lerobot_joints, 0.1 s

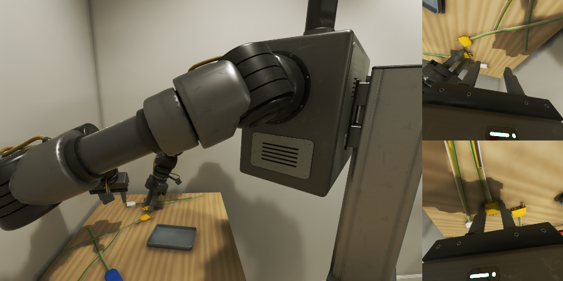R joints 75 -14 -124 42 -35 14 84, 600 109 16, 11 38 -92, -96 27 -1, 31. L joints 55 45 -61 98 -65 -25 87, 581 256 117, 37 -29 -88, 61 79 0, 52. Torso joints 818. Base. Camera -96 552 500, 62 -75 -24, -77 -64 2
{"right_j1.pos": 74.7, "right_j2.pos": -14.0, "right_j3.pos": -124.3, "right_j4.pos": 41.6, "right_j5.pos": -34.6, "right_j6.pos": 14.4, "right_j7.pos": 84.4, "right_grip.pos": 28, "left_j1.pos": 54.8, "left_j2.pos": 45.1, "left_j3.pos": -60.7, "left_j4.pos": 98.0, "left_j5.pos": -65.3, "left_j6.pos": -25.1, "left_j7.pos": 87.3, "left_grip.pos": 48, "t1.pos": 818.1, "forward.pos": 0.0, "left.pos": 0.0, "turn_left.pos": 0.0}

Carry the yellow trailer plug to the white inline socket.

{"right_j1.pos": 75.7, "right_j2.pos": -13.3, "right_j3.pos": -123.6, "right_j4.pos": 43.5, "right_j5.pos": -35.1, "right_j6.pos": 13.7, "right_j7.pos": 84.8, "right_grip.pos": 0, "left_j1.pos": 54.8, "left_j2.pos": 45.1, "left_j3.pos": -60.8, "left_j4.pos": 98.1, "left_j5.pos": -65.3, "left_j6.pos": -25.2, "left_j7.pos": 87.3, "left_grip.pos": 48, "t1.pos": 818.2, "forward.pos": 0.2, "left.pos": 0.0, "turn_left.pos": 0.0}
